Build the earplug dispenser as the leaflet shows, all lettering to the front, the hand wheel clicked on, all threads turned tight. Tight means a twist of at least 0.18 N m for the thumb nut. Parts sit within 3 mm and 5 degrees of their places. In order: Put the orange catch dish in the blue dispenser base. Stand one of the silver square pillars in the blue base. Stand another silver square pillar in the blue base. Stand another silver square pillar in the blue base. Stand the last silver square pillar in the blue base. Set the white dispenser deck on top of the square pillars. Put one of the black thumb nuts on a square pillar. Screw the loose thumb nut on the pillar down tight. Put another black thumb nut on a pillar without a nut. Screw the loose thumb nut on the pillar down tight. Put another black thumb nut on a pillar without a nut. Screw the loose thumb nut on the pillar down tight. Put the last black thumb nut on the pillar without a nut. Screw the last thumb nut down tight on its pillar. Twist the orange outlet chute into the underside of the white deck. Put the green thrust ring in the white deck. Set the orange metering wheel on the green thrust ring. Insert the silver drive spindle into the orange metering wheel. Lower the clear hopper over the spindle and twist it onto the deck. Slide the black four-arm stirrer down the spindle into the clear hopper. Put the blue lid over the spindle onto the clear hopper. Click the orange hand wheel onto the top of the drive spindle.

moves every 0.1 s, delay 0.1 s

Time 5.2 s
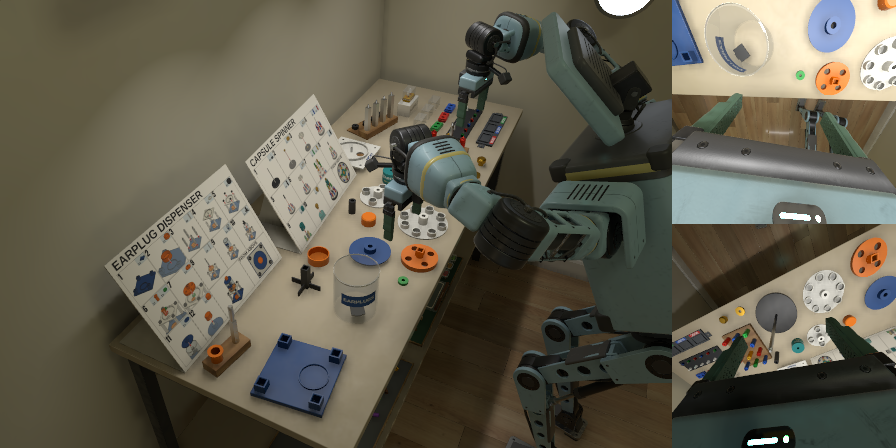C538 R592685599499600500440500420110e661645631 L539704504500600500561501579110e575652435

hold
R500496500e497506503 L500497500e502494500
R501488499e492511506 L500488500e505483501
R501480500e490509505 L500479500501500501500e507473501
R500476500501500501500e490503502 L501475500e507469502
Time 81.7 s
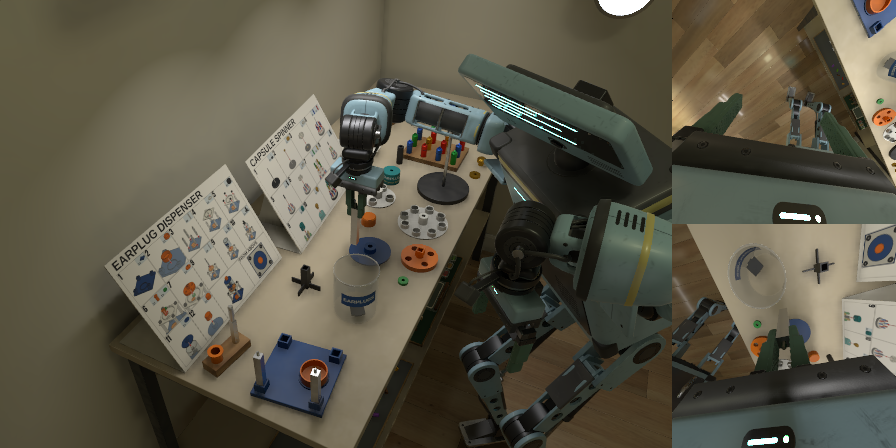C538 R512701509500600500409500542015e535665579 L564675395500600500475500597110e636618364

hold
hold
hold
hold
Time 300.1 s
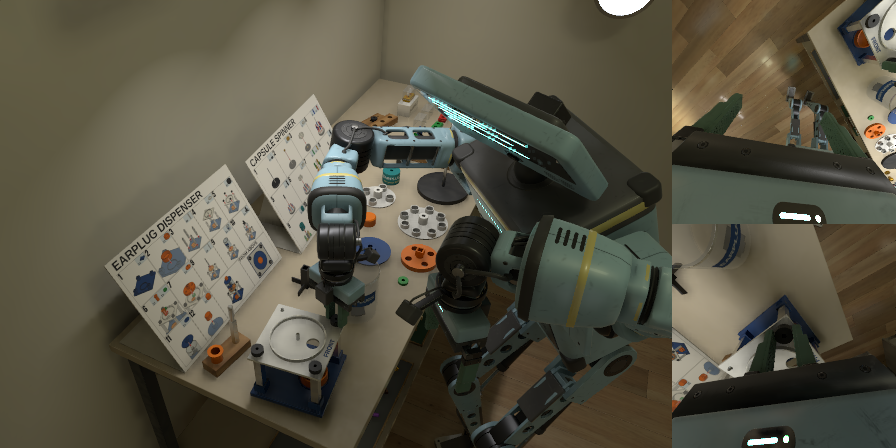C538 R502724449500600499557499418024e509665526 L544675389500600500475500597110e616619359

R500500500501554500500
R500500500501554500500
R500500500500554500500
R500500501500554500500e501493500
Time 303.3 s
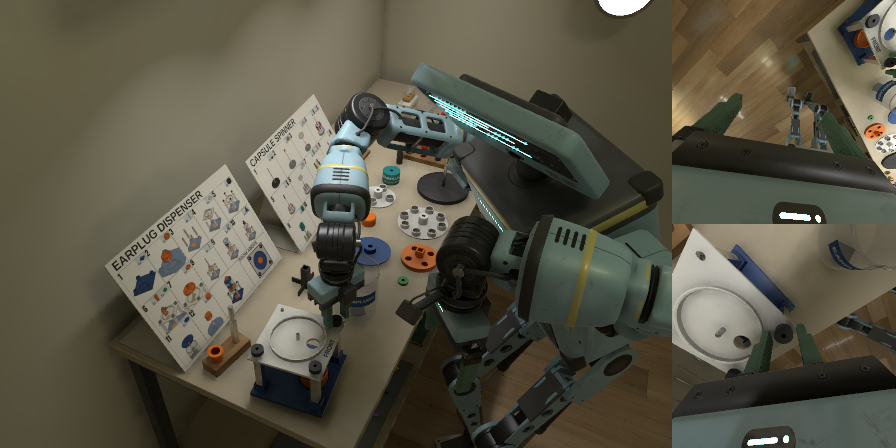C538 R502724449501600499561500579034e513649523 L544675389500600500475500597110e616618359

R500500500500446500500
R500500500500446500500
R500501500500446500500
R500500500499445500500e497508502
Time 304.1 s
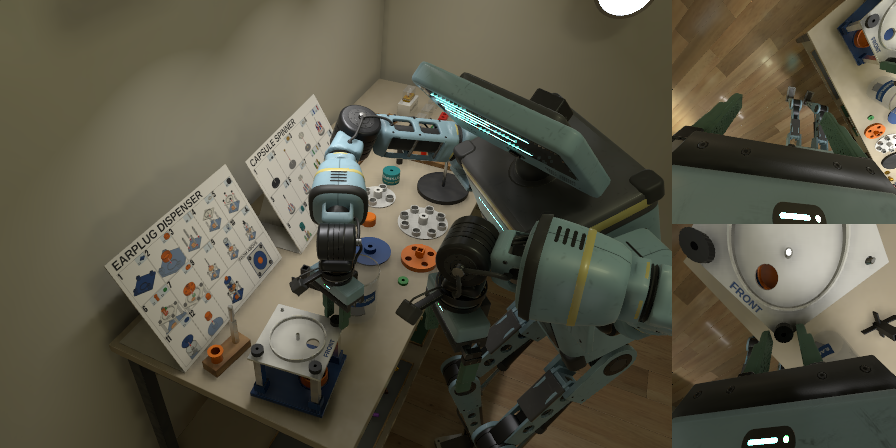C538 R502725449500600500424500565034e511657525 L544675389500600500475500597110e616617359

R500500501499446500500e498505502
R500500500500446500500
R500500500500446500500
R500498499499446500500
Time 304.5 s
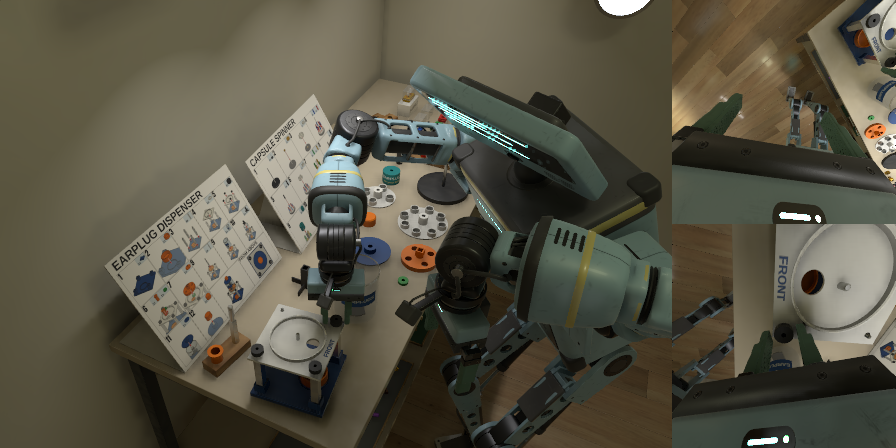C538 R502725450500600500400500491034e510660526 L544676389500600500475500597110e616619359

R500500500499446500500e499504500
R500501500500446500500
R500501500500446500500
R500501500500446500500
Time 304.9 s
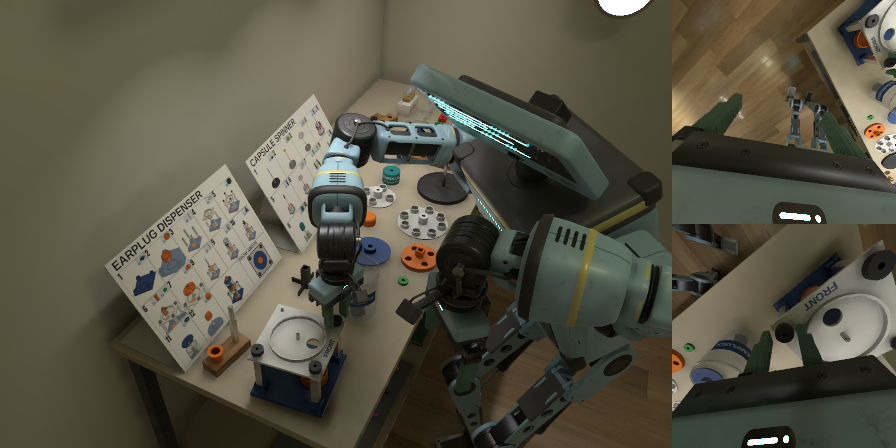C538 R502725449500600500446500416034e509663526 L544675389500600500475500597110e616618359

R500500500499446500500
R500500500499446500500
R500500500500446500500e500502500
R500500500500446500500
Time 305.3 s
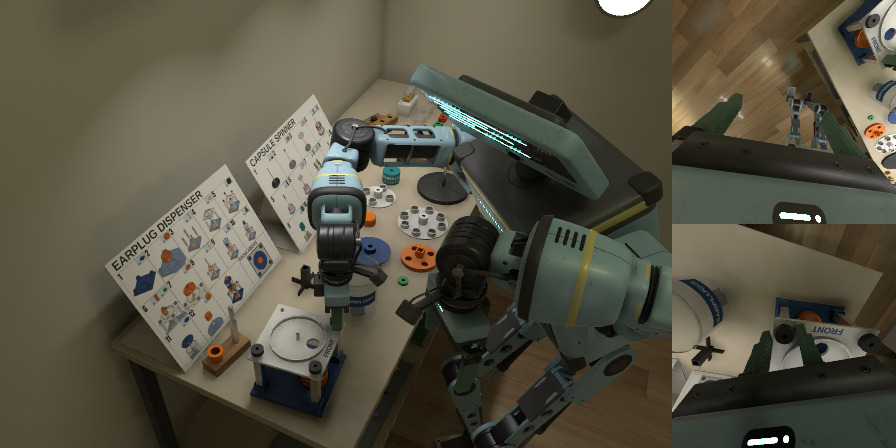C538 R502725449500600499524499403034e509665526 L544675389500600500475500597110e616618359

R500500500500446500500
R500500500500445500500
R500500500500450500500
R500500500500468500500
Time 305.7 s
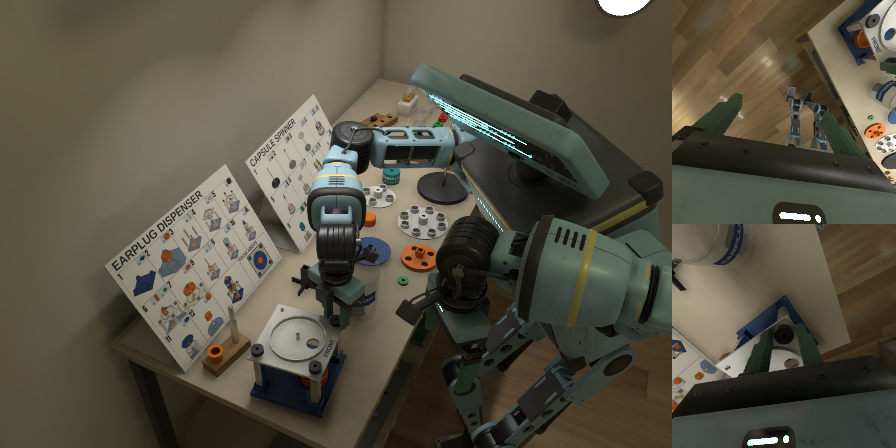C538 R502724449501600500587499450034e509667526 L544675389500600500475500597110e616618359

hold
R500500500
R500500500500500500480
hold
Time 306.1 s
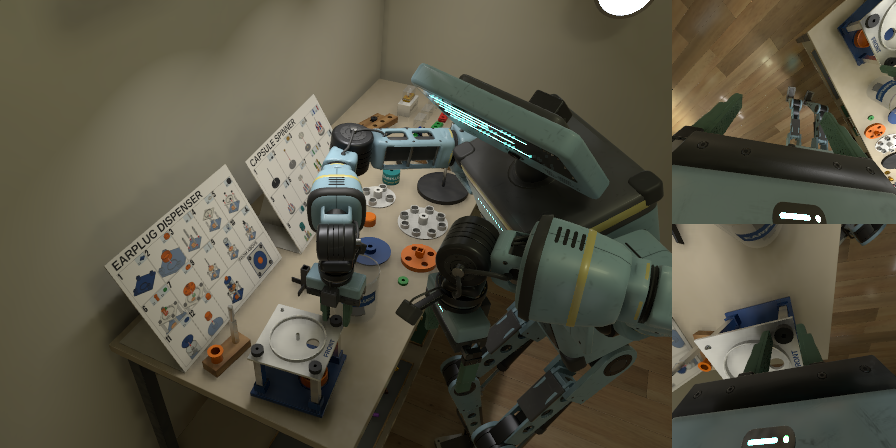C538 R502724449501600500594499467034e509667526 L544675389500600500475500597110e616618359

hold
hold
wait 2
R500500500500523500500e501494501
R500500500500545500500
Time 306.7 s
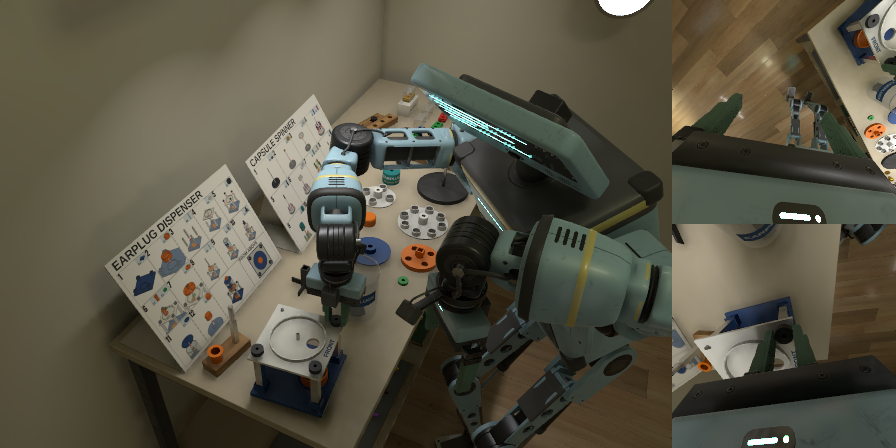C538 R502724449501600500593499464025e509666526 L544675389500600500475500597110e616618359

R500500500500554500500
R500500500500554500500
R500500500501554500500
R500500500501554500500
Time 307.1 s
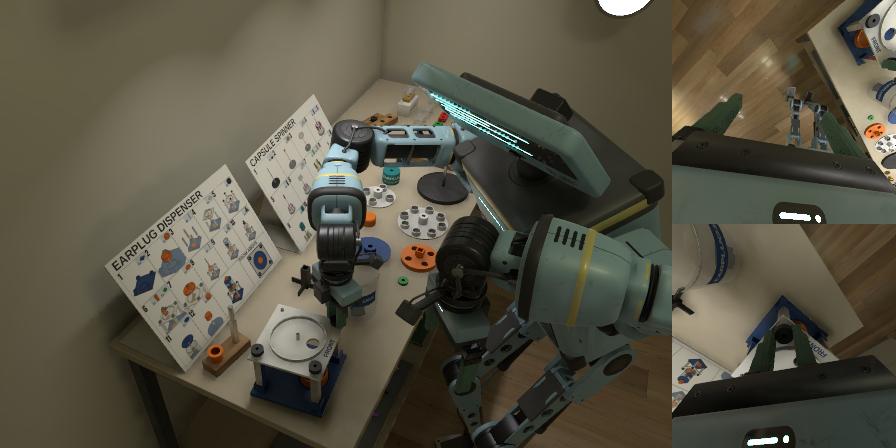C538 R502724449500600499540499408025e509665526 L544675389500600500475500597110e616617359

R500500500501554500500e501493499
R500500501501554500500
R500500501501554500500
R500500501501554500500
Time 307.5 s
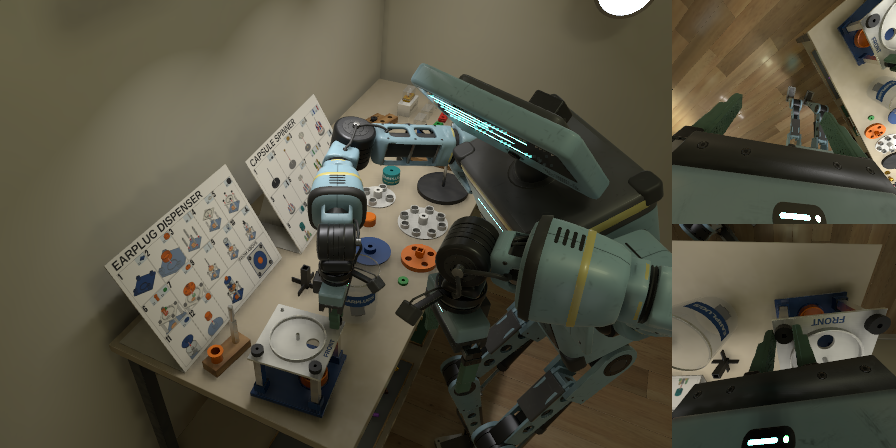C538 R502725449500600499461499408025e509663526 L544675388500600500475500597110e616618359

R500500501501554500500
R500500501501555500500e502491499
R500500501501555499500
R500500501501554499500
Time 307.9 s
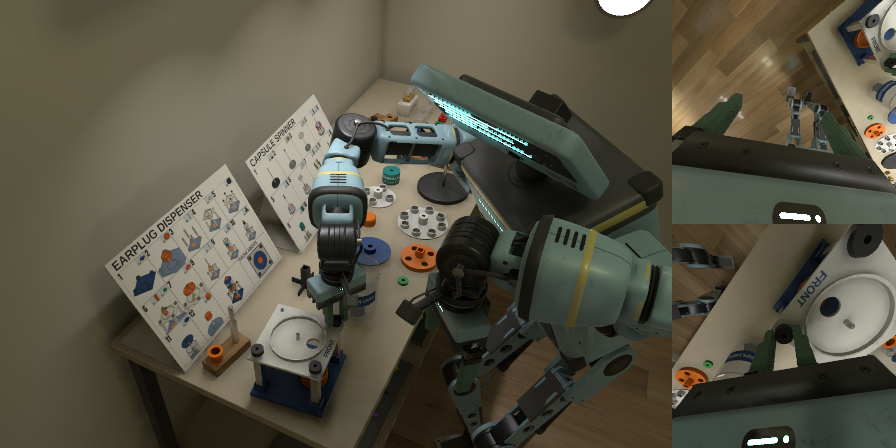C538 R502725449500600499406499465025e510660526 L544675388500600500475500597110e616618359

R501500501501554499500
R501500500501554500500
R501500500500554500500e502491498
R501500501500554499500
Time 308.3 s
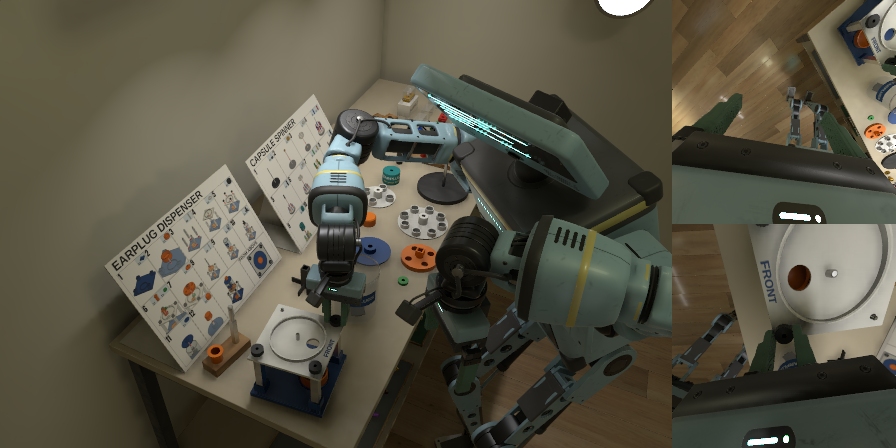C538 R502725449500600500410500543025e511657525 L544675388500600500475500597110e616618359

R501500501500554499500
R501500500500554499500
R501500500500554499500e503491498
R501500500500554500500
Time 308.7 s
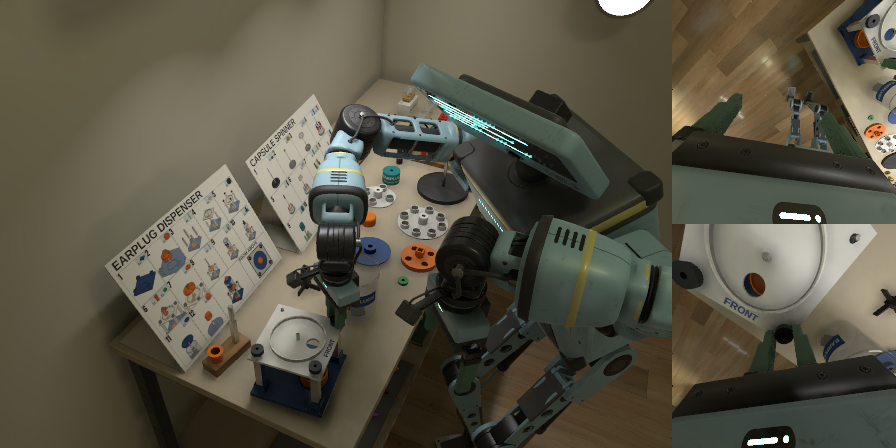C538 R501725449500600500469500595025e512654524 L544675389500600500475500597110e616618359

R501500500500554500500
R501500500500554500500
R501500500500554500500e504489496
R501500500500554499500
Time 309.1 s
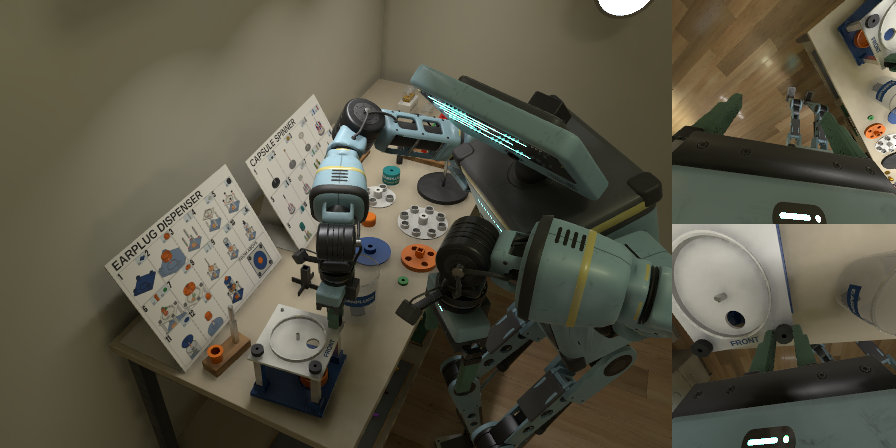C538 R502725449500600500538500592025e513651523 L544675389500600500475500597110e616618359

R501500500500554499500
R500500500500551500510
R500500500501532500509
R500500500500512500500
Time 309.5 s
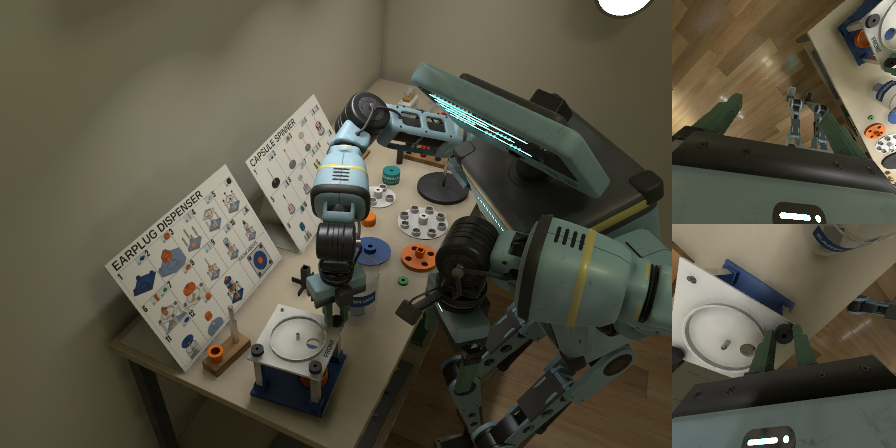C538 R502725449500600499595500532035e515646522 L544675389500600500475500597110e616618359

R500500500
R500500500500496500500
R500499500500477500500
R500500500500457500500
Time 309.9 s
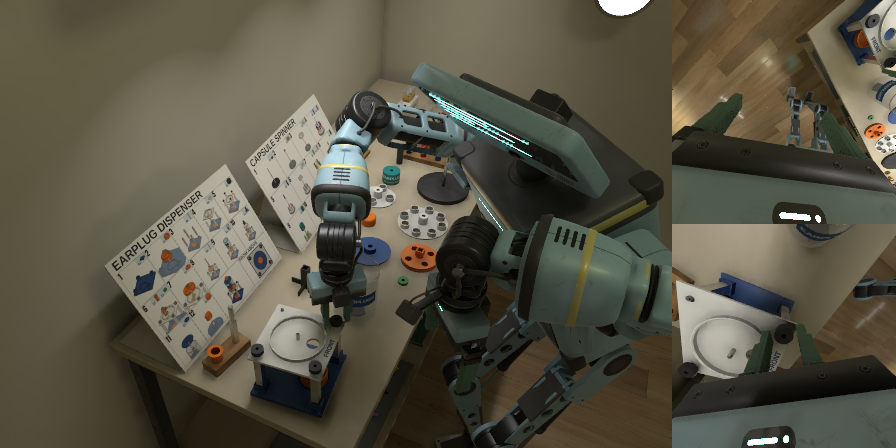C538 R502725449500600500594500534034e514647522 L544675389500600500475500597110e616618359

R500500500500447500500e496510503
R499500500500446500500
R500500500500446500500
R500500500500446500500
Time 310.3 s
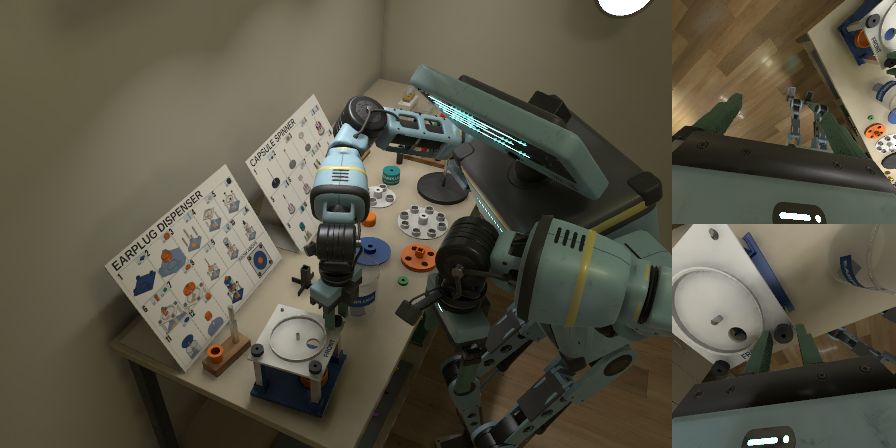C538 R502725449500600500544500590034e513651523 L544675388500600500475500597110e616618359

R500501500500446500500e498506502
R500500500499446500500
R500499500499446500500
R500500500500446500500
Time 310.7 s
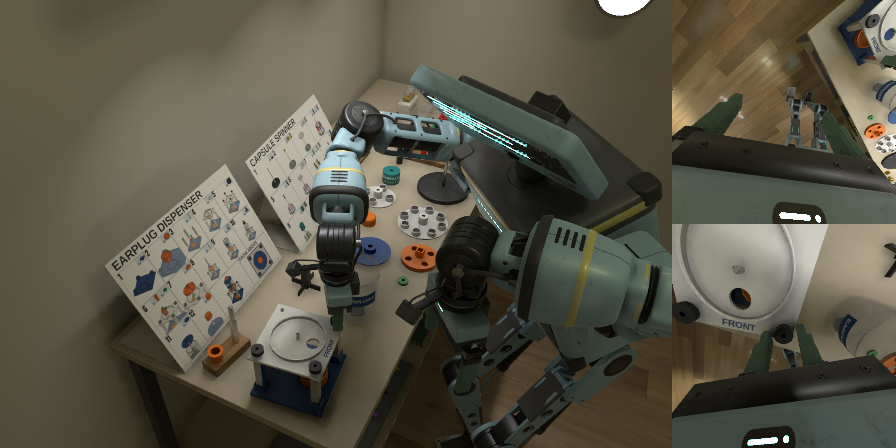C538 R502725449500600499465501594034e511655525 L544675388500600500475500597110e616618359

R500501500500446500500
R500500500500446500500
R500500500500446500500
R500500500499446500500e499504502
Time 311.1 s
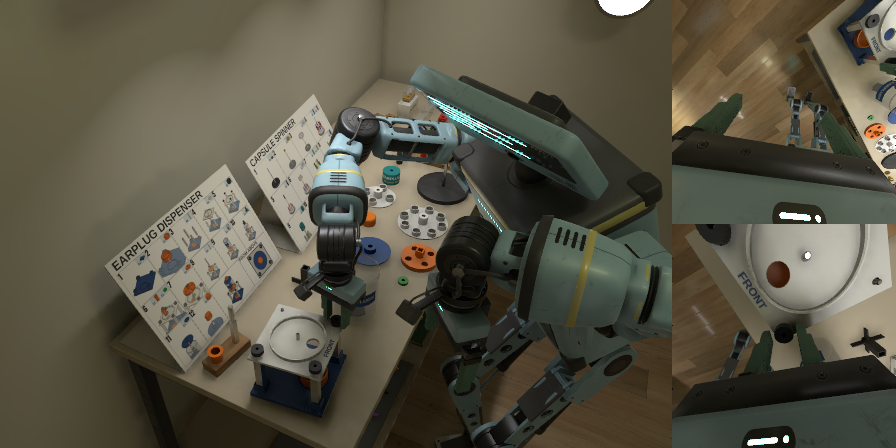C538 R502725449500600500413500549034e510658525 L544675389500600500475500597110e616618359

R500501500499446500500
R500500500500445500500
R501502500500446500500
R500499499499446500500
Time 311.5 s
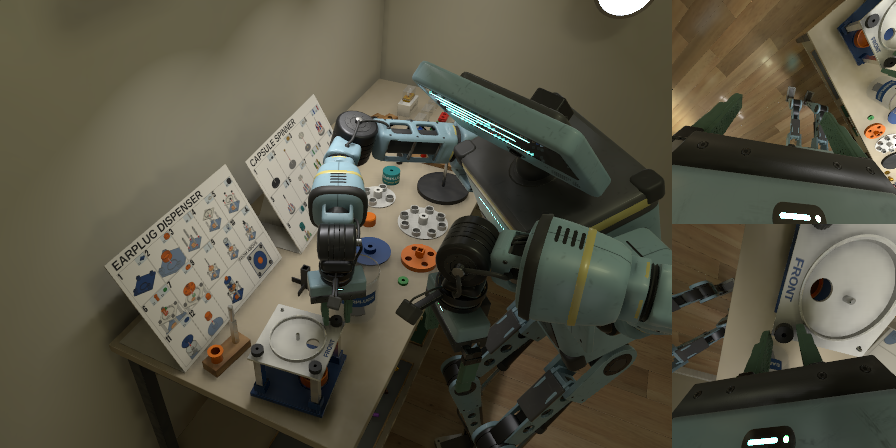C538 R502725449500600500408500461034e510661526 L544676389500600500475500597110e616617359

R500500500500446500500
R500500500500446500500
R500500500500446500500
R500500500500446500500e499503500
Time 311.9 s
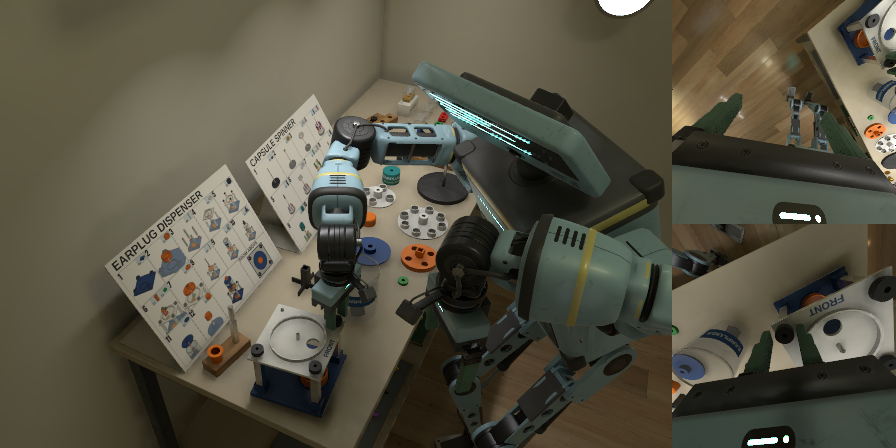C538 R502725449500600499465499406034e509664526 L544675389500600500475500597110e616617359

R500500500500446500500
R500500500500446500500
R499498500499446500500
R500501500500446500500e500503501
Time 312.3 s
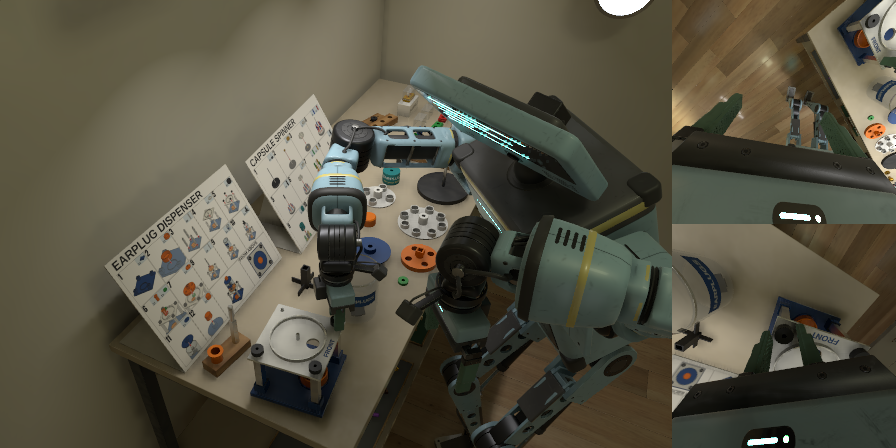C538 R502724449500600499543499410034e509666526 L544675389500600500475500597110e616619359

R500501500500446500500
R500500500500449500500
R500501500500468500500
R500500500
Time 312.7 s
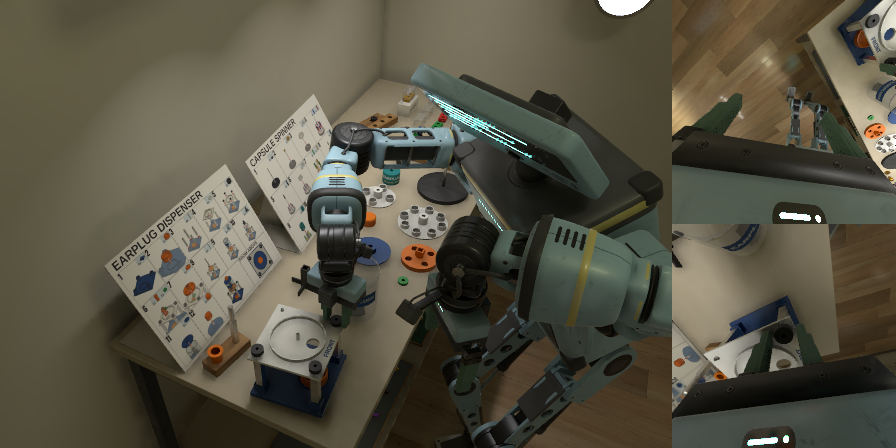C538 R502725449500600500593500464034e509667526 L544675388500600500475500597110e616618359

hold
R500500500500500500480
hold
hold
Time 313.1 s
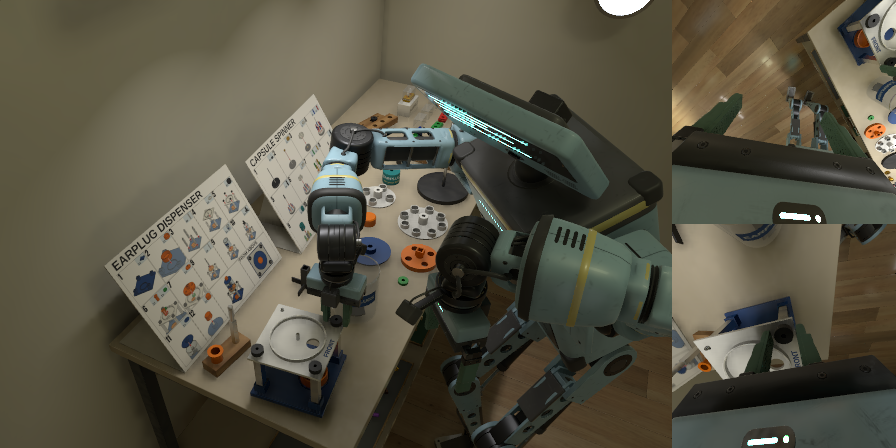C538 R502725449500600500595500467025e509667526 L544675389500600500475500597110e616618359

hold
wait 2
R500500500500523500500
R500500500500545500500e501493501
R500500500500553500500
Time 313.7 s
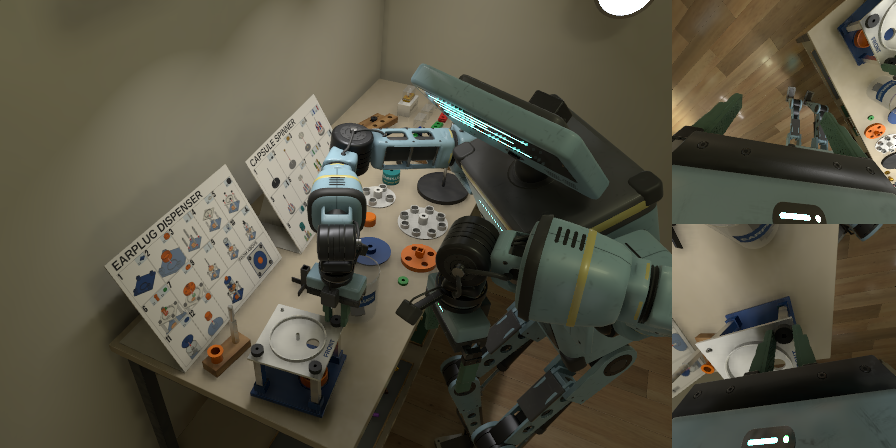C538 R502725449500600499589500455024e509667526 L544675389500600500475500597110e616618359

R500500500500554500500
R500500500500554500500
R500500500501555499500
R500500500501554499500
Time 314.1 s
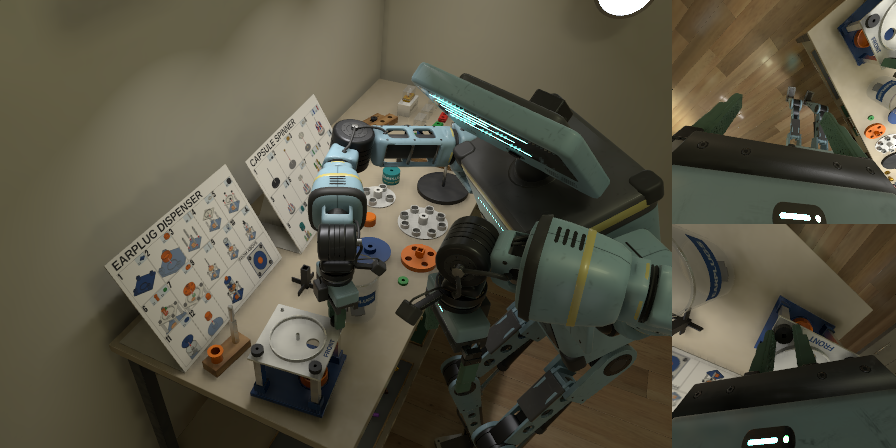C538 R502725449500600499530499405024e509665526 L544675389500600500475500597110e616618359

R500500500501554500500e501494499
R500500501501554500500
R500500501501554500500
R500500501501554500500e502491499
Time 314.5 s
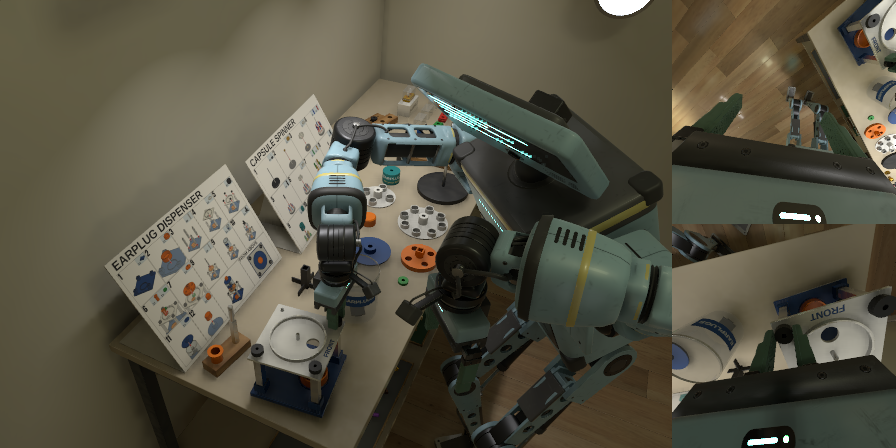C538 R502725449500600499452499412024e509663526 L544675388500600500475500597110e616618359

R500500501501554500500
R500500501501554500500
R501500500501555499500
R501500500501554499500
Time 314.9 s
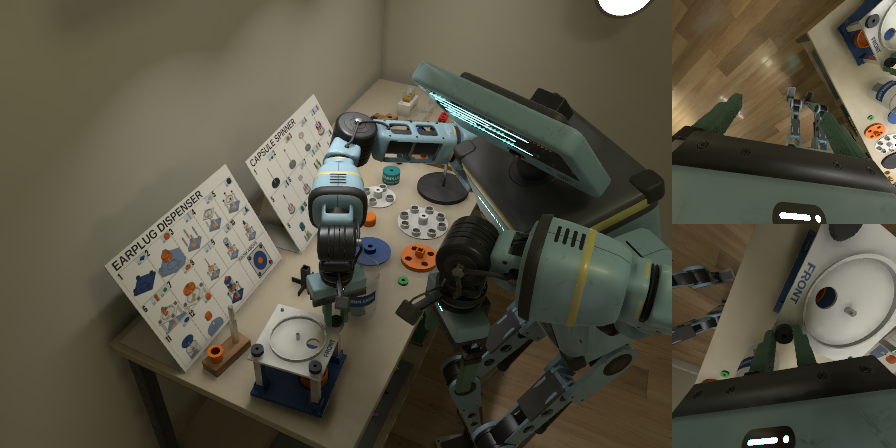C538 R502725449500600499403499474024e510660526 L544675389500600500475500597110e616617359

R501500500500554500500
R501500500500554500500e502490499
R501500500500555499500
R501500500500554499500
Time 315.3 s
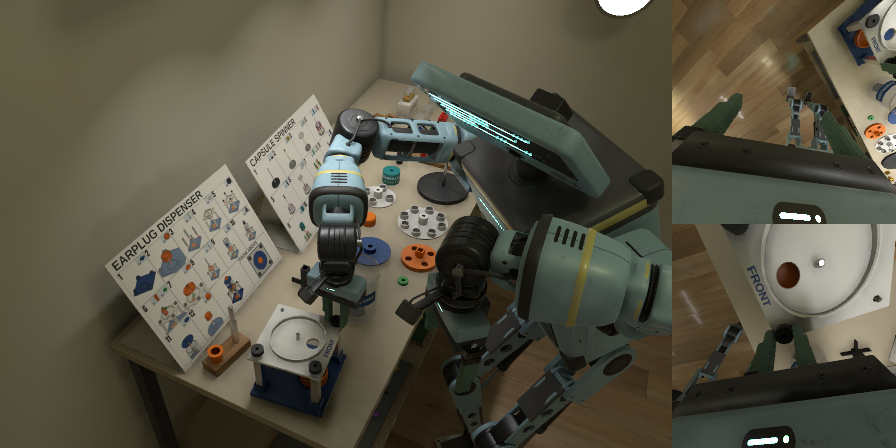C538 R502725449500600500420500561024e511657525 L544676389500600500475500597110e616618359

R500500500500554499500
R501500500500554499500
R501500500500554500500
R501500500500554500500e504488497
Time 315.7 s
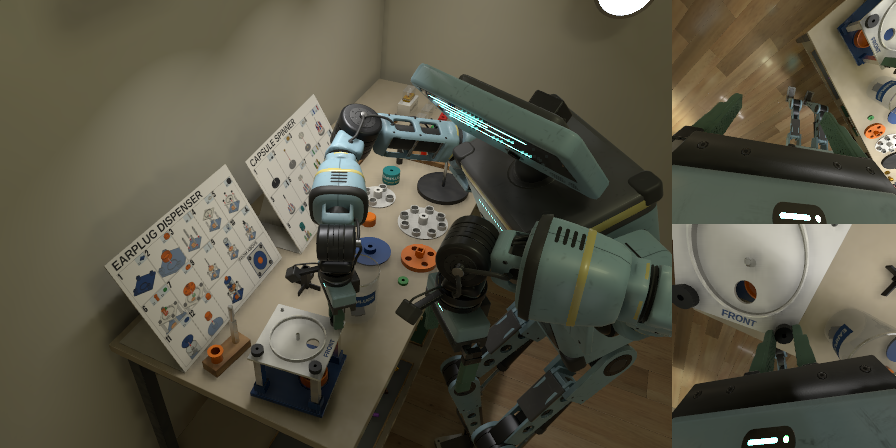C538 R502725449500600500479500598024e511655524 L544675389500600500475500597110e616618359

R500500500500555499500
R500500500500554499500
R500500500500554500500
R500500500501554500500
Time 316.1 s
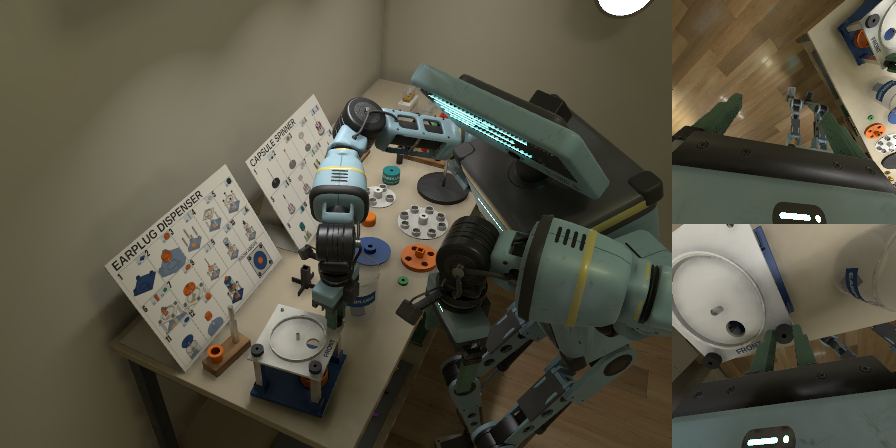C538 R502725449500600499564500577024e513649523 L544675389500600500475500597110e616618359

R500500500501551500510
R500500500500532500500
R500499500500511500500
hold
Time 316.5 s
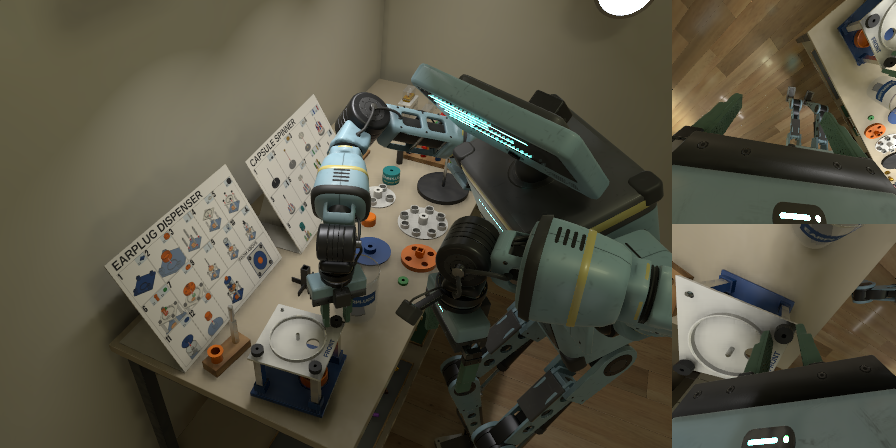C538 R502725449500600499596500528034e514647522 L544675388500600500475500597110e616618359

R500500500500496500500
R500500500500478500500
R500500500500458500500
R500501500500448500500e497507502
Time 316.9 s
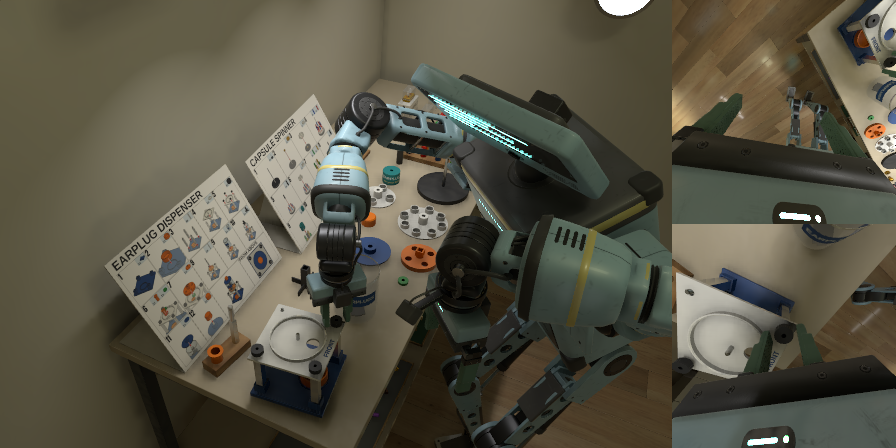C538 R502725449500600499587500549034e514649523 L544675389500600500475500597110e616618359

R500500500500446500500
R500500501500446500500
R500500500500446500500
R500500500500446500500
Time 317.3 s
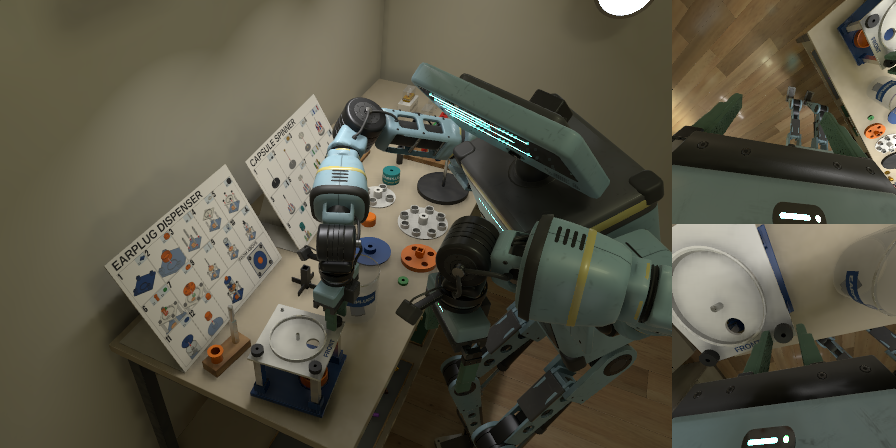C538 R502725449500600500535500594034e512651523 L544675388500600500475500597110e616618359

R500500500499446500500
R500501500499446500500
R500500500500446500500
R500500500500446500500
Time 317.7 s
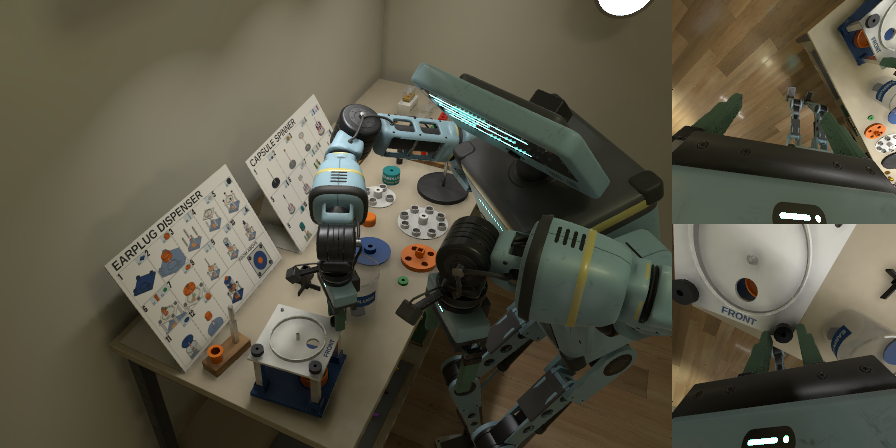C538 R502725449500600499456501590034e511656525 L544675389500600500475500597110e616618359

R500500500499446500500e498506501
R500501500500446500500
R500500500500445500500
R500499499499446500500
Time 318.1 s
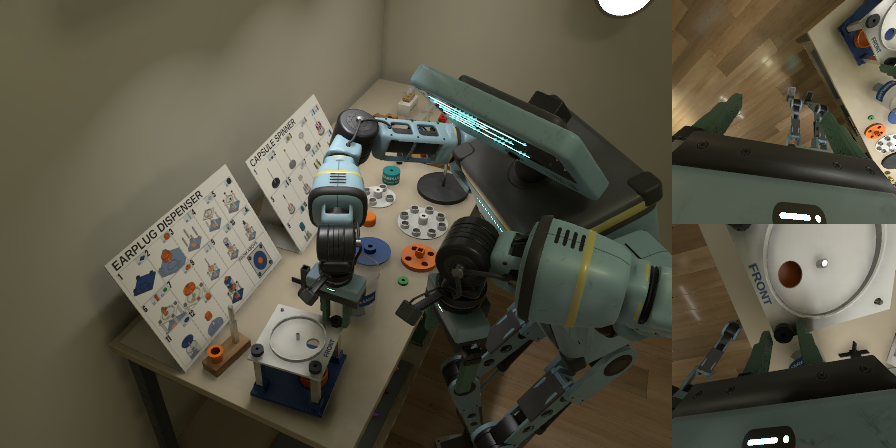C538 R502725449500600500402500521034e510660525 L544675389500600500475500597110e616618359

R500500500499446500500e499504502
R500500500500446500500
R500501500500446500500
R500501500500446500500
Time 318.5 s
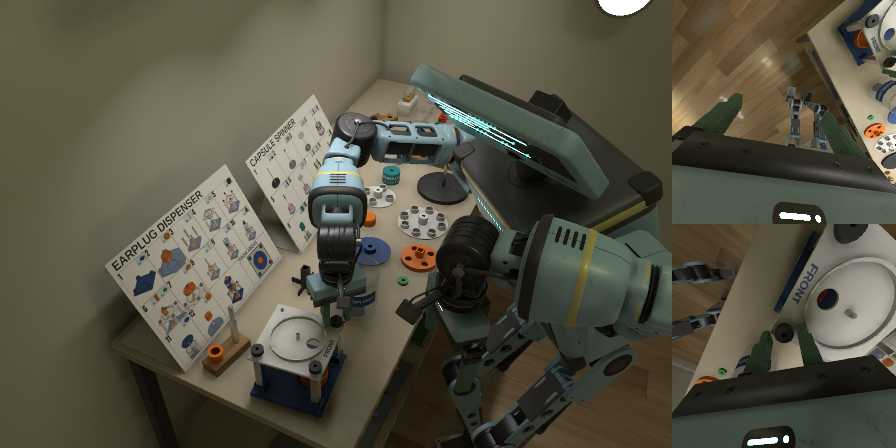C538 R502725449500600500417500444034e509662526 L544675389500600500475500597110e616618359

R500500500499446500500
R500500500499446500500
R500500500500446500500e500501500
R500500500500446500500
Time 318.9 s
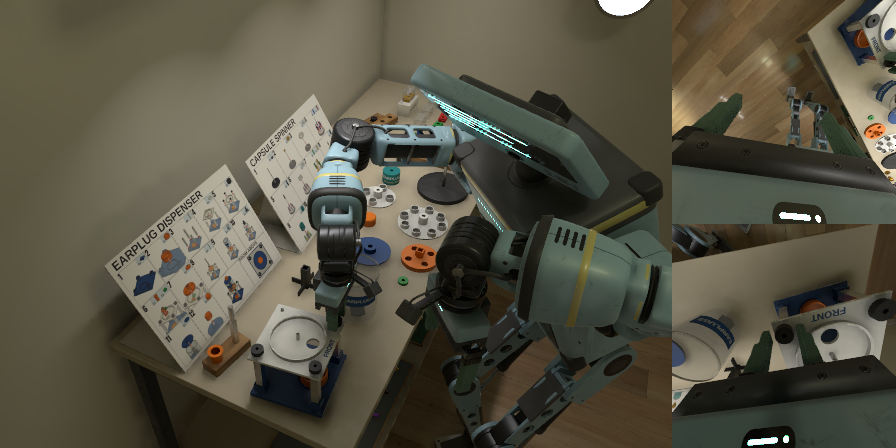C538 R502725449500600499484499401034e509664526 L544675389500600500475500597110e616618359

R500500500500446500500
R500500501500446500500
R500500500500446500500
R500500500500445500500
